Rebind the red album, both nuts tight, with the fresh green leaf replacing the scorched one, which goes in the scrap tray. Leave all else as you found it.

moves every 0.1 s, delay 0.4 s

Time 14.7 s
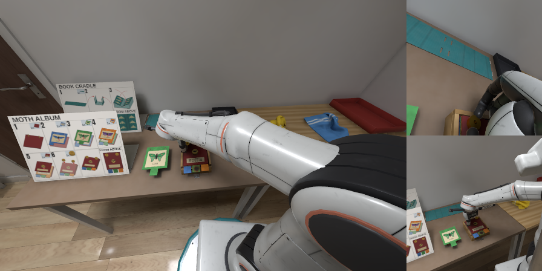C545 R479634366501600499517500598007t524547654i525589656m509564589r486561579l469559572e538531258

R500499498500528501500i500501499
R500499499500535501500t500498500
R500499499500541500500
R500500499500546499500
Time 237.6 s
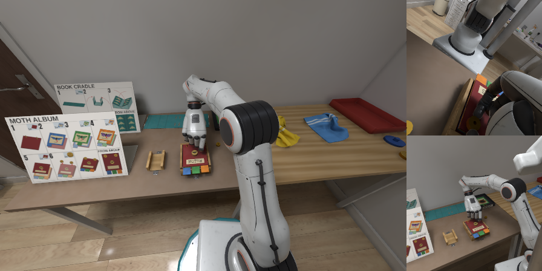C545 R495633367500600500503500400010t524544655i525589656m509563590r486559581l468560573e523547305

R500499497501457500500t500499500m500499508r500498506l502496504
R500499496500448499500m500500509r500499505l501498504
R501499497500445498500m500500508l502497505
R502499498500446498500m500500506r500500503l501498504
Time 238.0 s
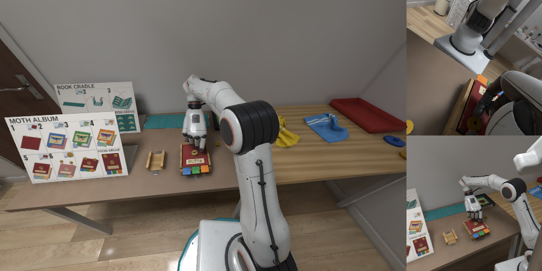C545 R495634367500600500511500401013t524542655i525591656m509563590r486559581l468559573e521547304

R502499498500446498500m500500504l501498504
R502498498501444498500m500500503r500500503
R502498498501444499500t501503500i500498500r500500505l500501504
R502498498501445499500t501501500i500499500
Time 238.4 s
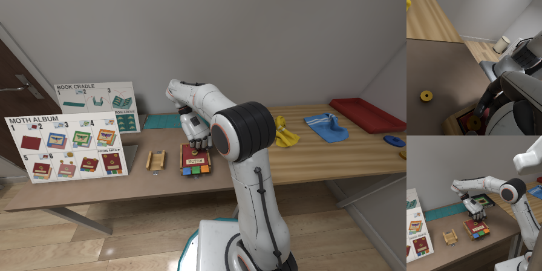C545 R495634366499600500578501437013t524542655i525591656m509562602r486558587l470555579e517542294

R502498499501450499500t501504499i500496499m500500498r500500501l500501500
R502498499501468500500t501507497i501493497m500499495r500500496l501501496
R502499499501491500500t501510496i502491496
R501499499501521500500m500500495r500500496l501501496
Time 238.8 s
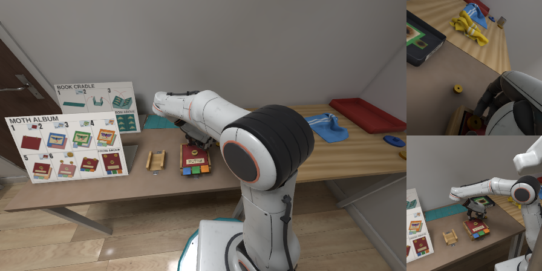C545 R496634365500600499599500516012t524543655i525591656m509561605r486557592l470555584e525534275

R499499499501544500500t500508498i501492497m500500495r500500496l501501497
R499500500501554500500r499500496l501501497
R499501500500556501500t501508497i501491497m500500496r499501496l500501497
R499501500499556501500t502509497i502490497m500500496r500501496l500501497
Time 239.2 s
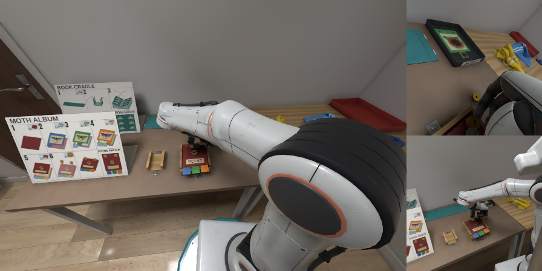C545 R497634365500600499588500547006t525547653i525588655m509560601r486557589l470556580e528533271

R500501500498555501500m500500496r500501496l500501497
R500501501499555501500t502509497i501492497m500501496r500501496l500501497
R500500501499555501500t501508497i500493497
R501500501499554502500t501507497i500495497m500502498r499502498l500501498
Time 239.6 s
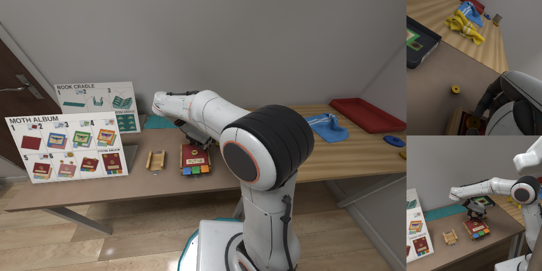C545 R496633365500600502595501470006t524547654i525588656m509561595r486558584l470557576e518540290

R501500500500550502500t501505498i501496498l500501499
R501500500500533502500t500502499i500498499m500500501r500501500l500500501
Rt501500500i500500501m500499501r501499501
R501499499500484501500t501499500i500501500
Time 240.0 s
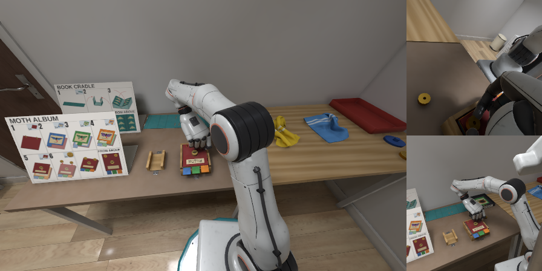C545 R495633366501600501542500409007t524546654i525587656m509562590r486559580l469559573e519546303

R501499498500460501500t501499500i500502500r500499500
R501500497500449500500t500498500i500503500
R502500497500445499500
R501499498500444498500
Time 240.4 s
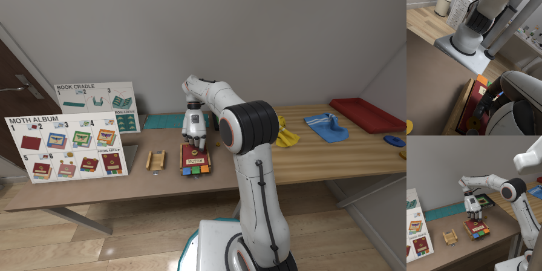C545 R495633366501600500508500400009t524544654i525588657m509562591r486559581l469559573e521547304

R502499498501444498500i500501500
R502498498501445499500
R502498498501445499500t500503500i500499500m500499511r500498510l501497509
R502498499501445499500t500502500i499500500m499500515r500498513l501497511
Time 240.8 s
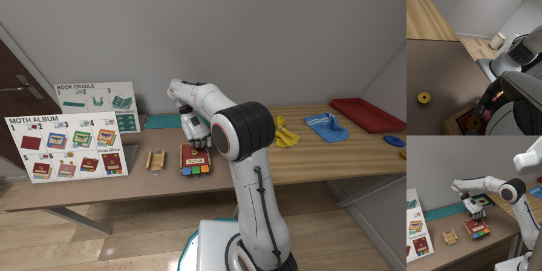C545 R496634366499600500575501434012t524542654i525590656m509562591r486559581l469559573e517542295

R503498499501447499500t500504499i500496499m500501510r500499509l501498508
R502498499501463499500t501507497i501493497m500501499r499501499l501500499
R501498499t501509497i502490496m500500495r500500496
R501499499501515500500t501508497m500500495r500500496l501501496
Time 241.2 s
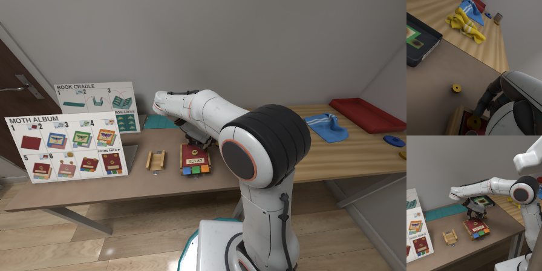C545 R496634365499600499599501511011t524544654i525591656m509561597r486557586l469557578e525534276

R500499499501540501500t501508498i502491497m500500496r500501496l501501497
R499500500500552500500t501509497m500500496r500501496l501501497
R499500501499555500500m500500496r500501496l500501497
R499501501499556501500i501491496m500500496r500501496l500501497
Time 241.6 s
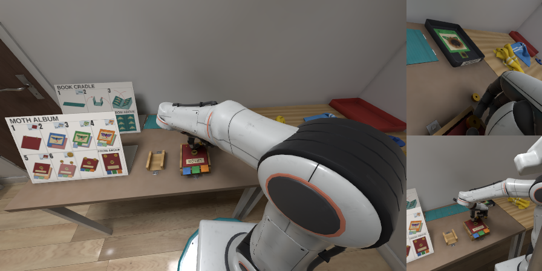C545 R497634365500600500587500549007t525547653i525588656m509562599r486557589l470556580e529532270

R499501501499555501500i501492497m500500496r499501496l500501497
R500501501499555501500t502508497i500493497m500501496l500501497
R501501501499555501500t502507498i501494498r499502498
R502500501499554501500i501495498m500502498l500501498
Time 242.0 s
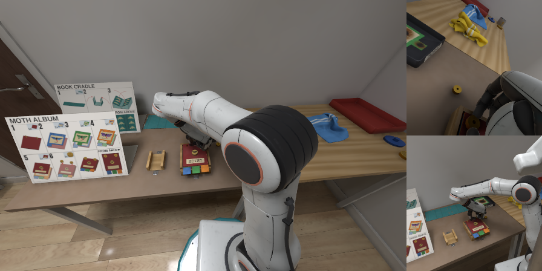C545 R496633365500600501597500474006t524547654i526588656m509562594r486558584l470558576e518539289

R502500500499553502500t502506498
R502500500500537502500t501503499i500498499m500501500r500500499l501500500
R502499500500517502500t500501500i499500500m500499501r500499501l500499501
R502499499500489502500t501499500i500501500
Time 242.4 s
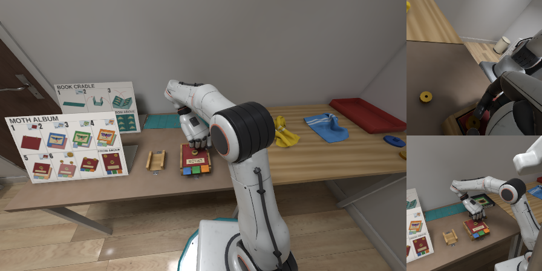C545 R495634366501600501546500411007t523546654i525587656m509563590r486559580l469559573e519546302

R502500498500464501500t501499500i500502500
R501500497500451500500t501498500i500502500
R501499497500446499500
R502499497500445499500t500498500
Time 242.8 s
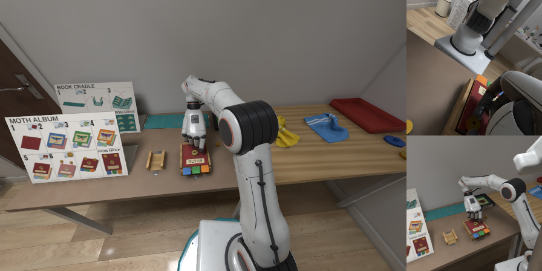C545 R495633366501600500507500400009t522545654i525588656m509563590r486559581l469559573e521547304

R502499498500445499500t500499500i500501500
R502499499501445499500m500499504r500499503l501500502
R502498498501445499500t501501500m500499508r500499506l501498505
R502498498501446499500m500499515r500499512l502497511
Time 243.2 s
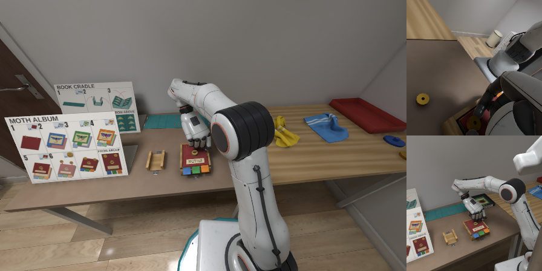C545 R496634366499600500573501431012t523543654i525590656m509563590r486559581l468559573e517543295

R503498499501446499500t501504499i500497499m500500510r500499508l501498508
R502498499502459499500t501507498i501493498m500501501r500500501l501500501
R502498499502481500500t501510496i501490496m500500495r500500496l501501496
R501499499501509500500r500500496
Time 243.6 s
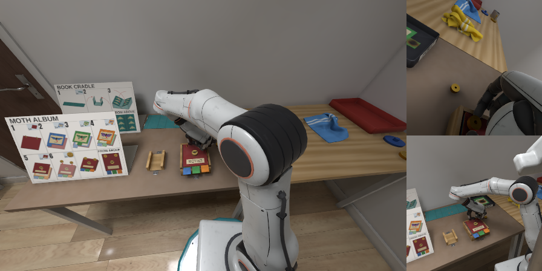C545 R496634365499600499600501508012t524543654i525591656m509562596r486558586l469557577e524534277

R500499499500536500500t500508497i501492497m500500496r500501496l501501497
R498500500500551500500m500500496r500501496l501501497
R499501500500556500500t501509497i501491497m500500496r500501496l500501497
R499501500499556501500i502491496m500500496r500501496l500501497
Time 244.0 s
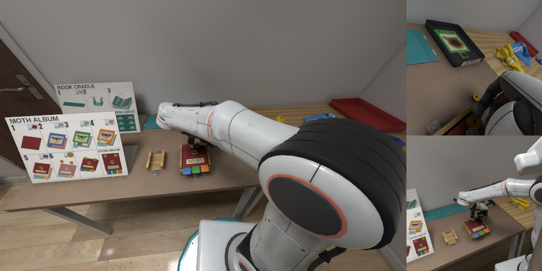C545 R497634365500600500586500551007t525547653i525588656m509562600r486557589l470556580e529532270

R500501500499555501500m500500496r500501496l500501497
R500501501499556501500
R500501501499556501500t502508497i501493497m500501497r499501497l500501498
R501500501499554502500r499502498
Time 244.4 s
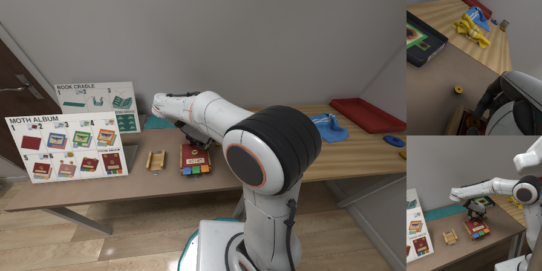C545 R496633365500600501598500479006t524547654i525588656m509562595r486558584l470558576e519539288

R502500500499552502500m500502498l500501499
R502500500500541502500t501504499i501497499m500501500r500501500
R502499500500521502500t500501500i500501500m500499501r500499501l500499501
Rt500499500i500501500
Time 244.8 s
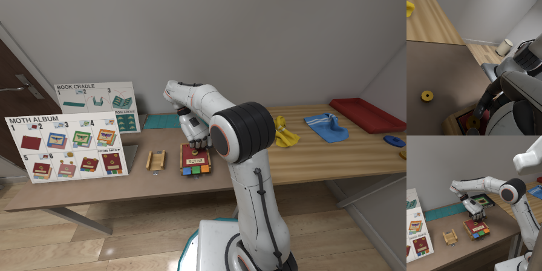C545 R495634366501600501550500413007t524547654i525587656m509562590r486559580l469559573e519546302

R501500499500501501500i500502500
Rt501499500i500502500l501500500
Rt501499500i500502500
hold
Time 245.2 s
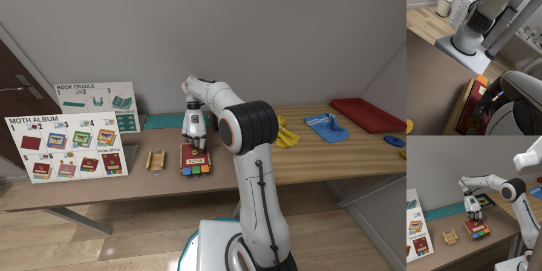C545 R495634366501600500503500400009t523545654i525588656m509563590r486559580l469559573e522547304

R501499499500488501500
R501499498500467500500
R501499497501453500500
R501498497501446499500
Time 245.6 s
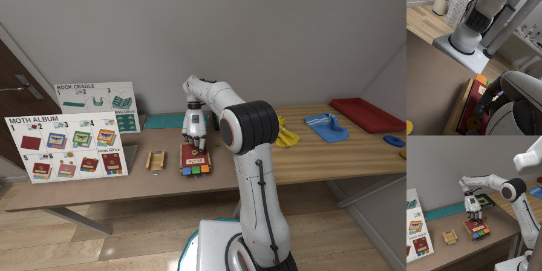C545 R495634366501600500503500400011t524543654i525590656m509562591r486559581l469559573e522547305

R502498497500444498500t500499500m500500502r500500501l501500501
R501499498500445498500m500499506r500499503l500499502
R502499498500445498500i499501500m500500509l500500504
R502498498501445498500m500500509r500499508l500500505
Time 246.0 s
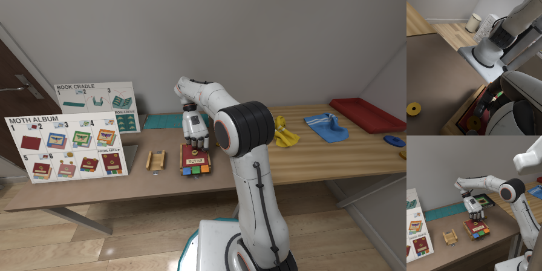C545 R495634366499600501553501415012t524543654i525590656m509562591r486559581l469559573e518544299

R502498499501445499500t500501500i499501501m500501509r500499510l501497509
R502498499501445499500t501503500i500498500m500500505l501497506
R503498499501455500500t501507498i501494498m500500499r500501500l501499501
R502498498501476500500t501510497i501491497m500500495r500500496l501501496
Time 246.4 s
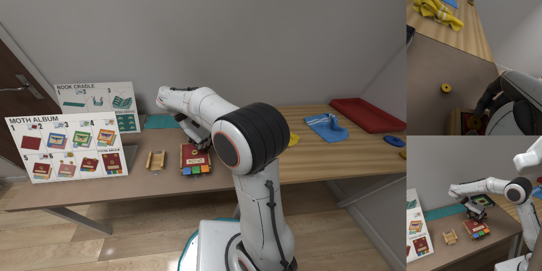C545 R496634365500600499598500483012t524542654i525591656m509562598r486558584l469558577e520537283

R501498499502503500500i501492497r500500496
R500498500501531500500t501508497i502492497m500500495r500500496l501501497
R499500500500549500500m500500496r500501496l501501497
R499501500500555500500t501509497i501492497m500500496r500501496l501501497
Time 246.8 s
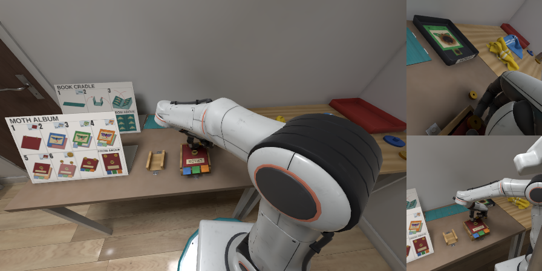C545 R497634365500600499586501551008t525546654i525589655m509562603r486558591l470556582e530532268

R499500500500556501500i501491497m500500496r500501496l500501497
R500500500499556501500m500500496r500501496l500501497
R500501500498555501500m500500496r499501496l500501497
R500501501499555501500t502509496i501493497m500501497r499501497l500501497
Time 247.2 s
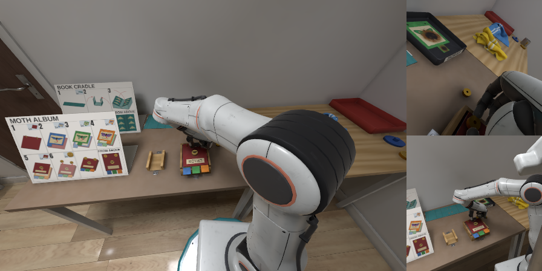C545 R497634365500600501600500504006t524547654i526588655m509562596r486558586l470557578e521536282

R501501501499555501500t502508497i501494498m500501497r499502498
R501500500499554502500t502507497i501495498m500502498
R501499500500544502500t501505499i500497499m500501499
R502499500500525502500t500501500i500499500m500499501r500499500l500500501
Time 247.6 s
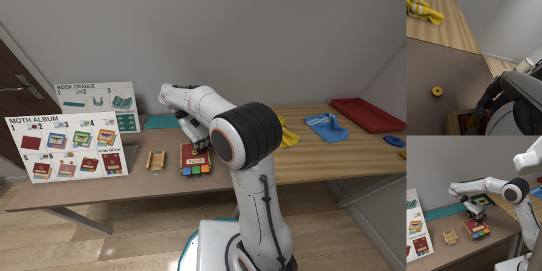C545 R496634365501600501570500428007t524546654i525587656m509562591r486559581l469559574e517545299

R501499499500501502500t500499500i500501500r500499501
R501500498500474501500i500502500
R501500497501454501500t501499500i500502500
R501499497501446500500t500499500i500502500
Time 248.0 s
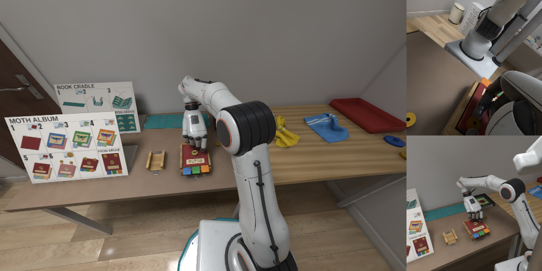C545 R495634366502600500507500400009t524545655i525587656m509564589r485560580l469559572e522547304

R502499498500445499500i500502500
R502499498500446498500t500499500
R502499498501444498500
R502498498501445499500
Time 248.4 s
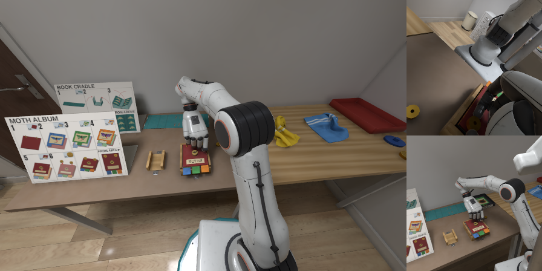C545 R495634366499600501550501413011t524544655i525589656m509562590r486559581l468559573e518545299

R502498499501446499500t500504500i499497501m499500515r500498513l502496511
R503498499501446499500t500502499i499499500
R502498499501452499500t501506498i501496498m500500509r500499507l501498507
R502499499501471500500t501508497i501493497m500500496r500501496l500501497
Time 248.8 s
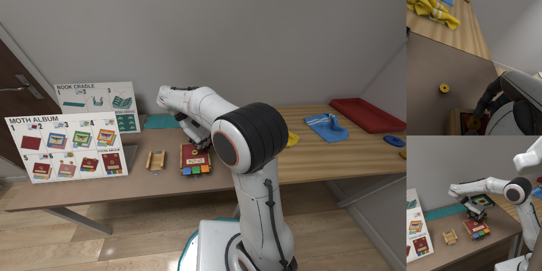C545 R496634365499600500598501479012t524543655i525591656m509562590r486559581l468559573e520537284

R501499499502496500500t501509496i501491496m500500495r500500496l501501496
R501499500502526500500t500508497i501492497m500500495r500500496l501501496
R499499500501547500500m500500496r500501496l501501497
R498500500499555501500i501492497m500500496r500501496l500501497
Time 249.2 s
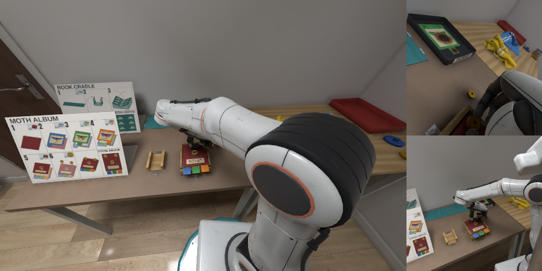C545 R497634365500600499587500550008t525546654i525590656m509562603r486557592l470556583e530532268

R499501500499555501500t502508497m500500496r500501496l500501497
R500501501499555501500t502509497i501491497m500500496r500501496l500501497
R500501501499556501500i501492497m500501496r500501496l500501497
R501501501499555501500
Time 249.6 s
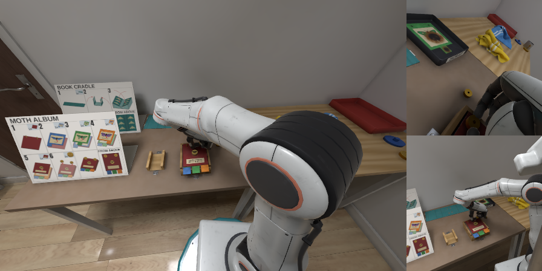C545 R497633365500600501600500507006t523548653i525588655m509562596r486558586l470557578e521536281

R501501501499555501500t502508497i501495498m500502498r499502498l500501498
R502500501499554502500t503507497m500502498
R502500501499548502500t502505498i501497499m500501499r500501499
R503500500500530502500t501502500i500499500m500499501r500499500l500499501
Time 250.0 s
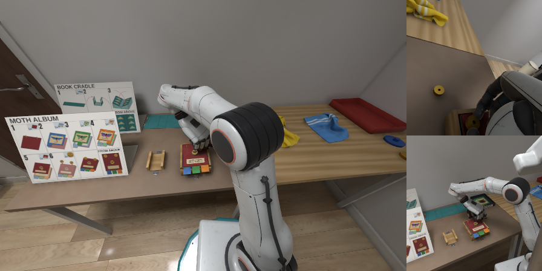C545 R495633365501600501573501432006t523547654i525587655m509562591r486559581l469559574e517544298

R502499500500505502500t500501500i500501500r501499501
R502499498500478502500t500499500r500499501
R502500498500457501500t501499500i500502500
R502500497501448500500t501498500i500502500
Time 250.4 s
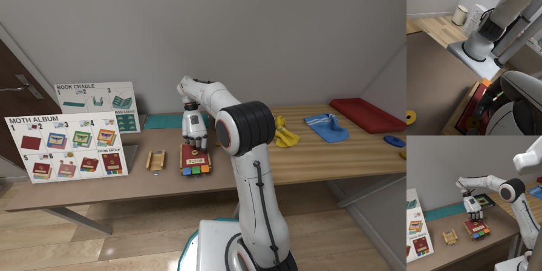C545 R495634366502600500507500400008t523546654i525587656m509564589r486560580l469559572e522547304

R501500497501445499500
R502499498500445499500
R502499498500445498500
R503499499501445498500i499501500
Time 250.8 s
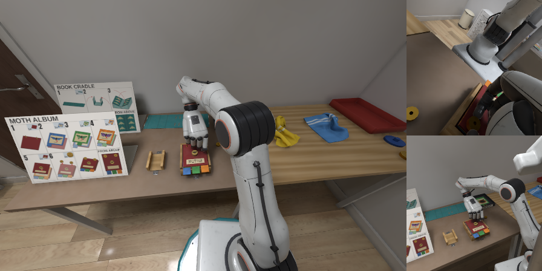C545 R495634366499600500546500411011t523544654i525589656m509563590r486559581l468558573e518545300

R502498499501445499500t501503500i499499501m500499515r500498513l502497511
R502498499501445499500
R502498499501449499500t501506499i500496499m500500508r500500507l501499506
R502499499501468500500t501508497i501493497m500500496r500501497l500501497
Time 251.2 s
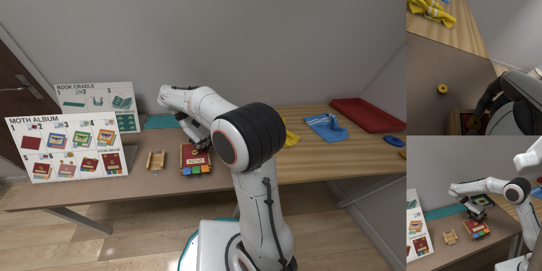C545 R496634365499600500597500474012t523543654i525590656m509563590r486559581l468558573e520538285

R502499498501490500500t501509496i502491496m500500495l501501496
R501499499501520500500m500500495r500500496l501501496
R500499500501544500500t501508497i502491496m500500496r500500496l501501497
R499500500500554501500t501509497m500500496r499501496l500501497
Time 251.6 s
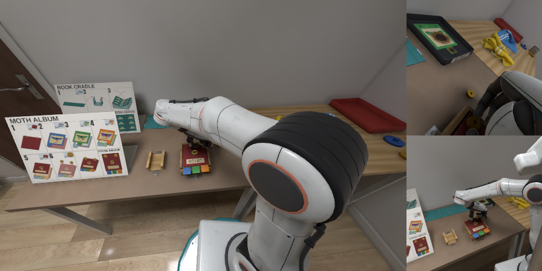C545 R497634365500600499588500548008t525546654i525590656m509562603r486557592l470556583e530532269

R499500500499555501500m500500496r499501496l500501497
R500501500499555501500i501492497m500500496r500501496l500501497
R500501500499554501500m500501496r500501496l500501497
R500501500499554501500
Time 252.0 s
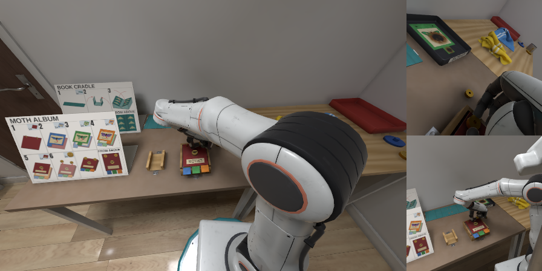C545 R497634365500600501599500511006t524547654i526588656m509562596r486558586l470557577e522536280

R501501500499555501500i501493497m500502498r499502498l500501498
R501501500499555502500t502509496i501494497m500501498
R501500500499550502500t501507497i500495498m500501499
R501499500499533502500t500503499i500498499m500499500r500499500l500500501
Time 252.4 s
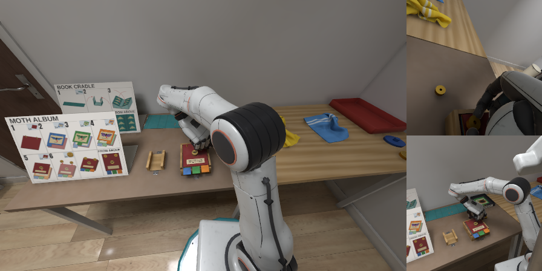C545 R496634365501600502576501435007t524547654i525588656m509562591r486559581l469559574e517544297

R501499499500513502500t500500501i500501500m500499501
R501499499t500499500i500502500
Rt501499500i500502500
Rt501498500i500502500
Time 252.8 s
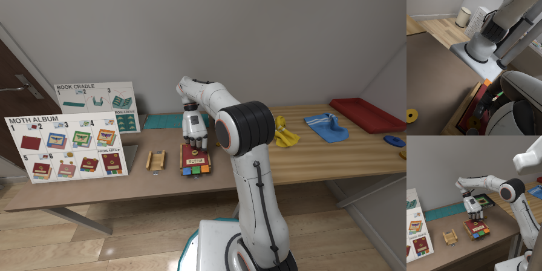C545 R495634366502600500509500400008t524546654i525587655m509564589r485560580l469560572e522547305

Ri500502500
R501499499500498501500i500501500
R501499498500480501500
R501499497501460500500m500500501r500500501l501499501
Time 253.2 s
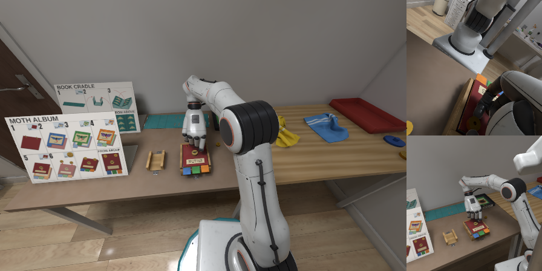C545 R495634366501600500503500400011t524544655i525590656m509563590r486559580l468560573e522547305

R500499497501449499500m500499504r500499503l501498503
R501499497500445498500l501499502
R502499498500445498500m500499505r500499503l501500502
R502499498500444498500i500501501m500500503r500499503l501500502
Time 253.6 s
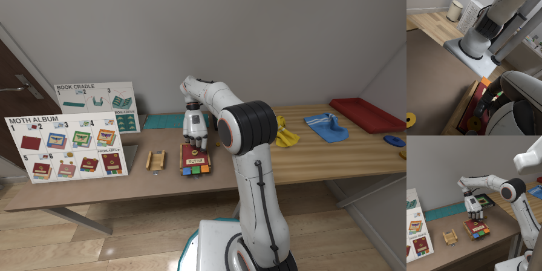C545 R495634366499600500532501405013t524542655i525591655m509563590r486559581l468559573e520546303

R502499499501445498500
R502498499501446499500t500502500i499500501m500500510r500499509l501497508
R503498499501445499500t501504500i500496501
R503499499501447499500t501503499i500498500m500500506r500500505
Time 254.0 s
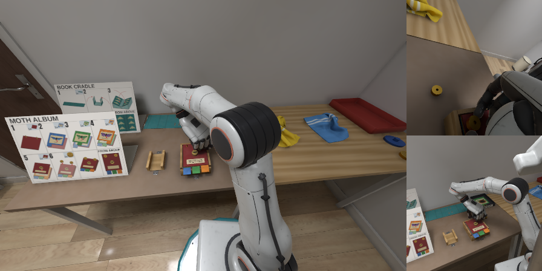C545 R496634365499600499592501461012t524542655i525591655m509561596r486558585l469558576e518540290

R502499498501463500500t501505498i501495498m500501497r500501498l500501498
R501499499t500509496i501492496m500499495r500500496l501501496
R500499500501515500500t500509496i501491496m500500495r500500496
R500499500501540500500t501509497i502490496m500500495r500500496l501501496
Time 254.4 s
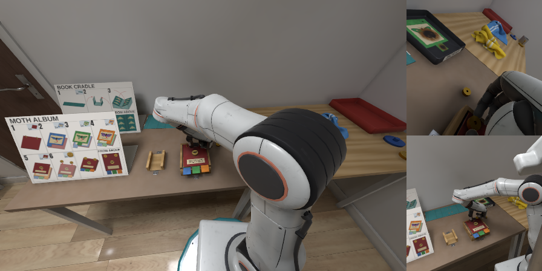C545 R497634365500600499591500540009t525545655i525589656m509561605r486557593l470555584e528533272

R499500500501552500500t501509497m500500495r500500496
R499500500500555500500m500500496r500501496l500501497
R499500501499556501500t502510496m500500496r500501496l500501497
R500501501499556501500m500500496r500501496l500501497
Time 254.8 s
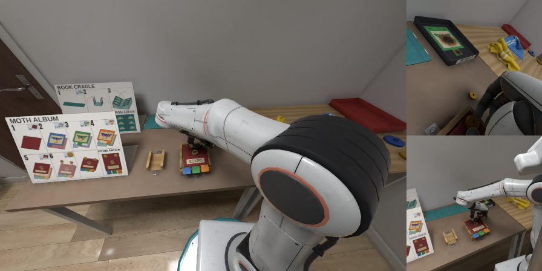C545 R497634365500600500597500526006t524547653i525587655m509561599r486557588l470556580e526534275

R500501501499556501500
R501501501499555501500t503510496i501493497m500501497r499501497l500501497
R502500501499554502500
R503500501499552502500t503509497i501494498m500502498
